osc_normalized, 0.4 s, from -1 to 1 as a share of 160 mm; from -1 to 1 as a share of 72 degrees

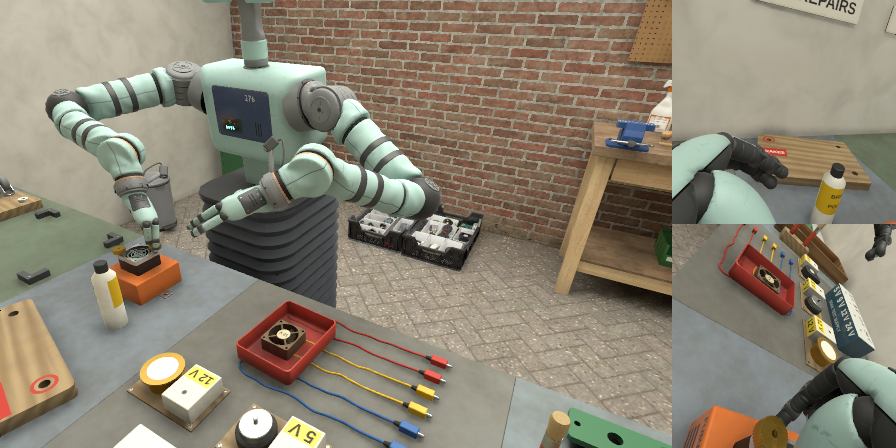R 430 32 99, -1 -1 -100, 44 90 -2, 9, tips 12 25 104, 13 55 105, 5 37 54. L 435 228 218, 1 -82 -58, -100 -1 0, 73, tips 13 4 105, 18 -82 106, 4 -82 105. Base. Camera 889 740 544, -78 -44 -45, -50 86 3

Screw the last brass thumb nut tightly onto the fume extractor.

[0.004, 0.004, 0.000, -0.003, -0.003, -0.656, 1.00, 0.000, 0.000, 0.000, 0.000, 0.000, 0.000, 0.000, 0.000, 0.000, 0.001, -0.002, 0.000, 0.000, 0.000, 0.000, -0.81, 0.000, 0.000, 0.000, 0.000, 0.000, 0.000, 0.000, 0.000, 0.000, 0.000, 0.000, 0.000]
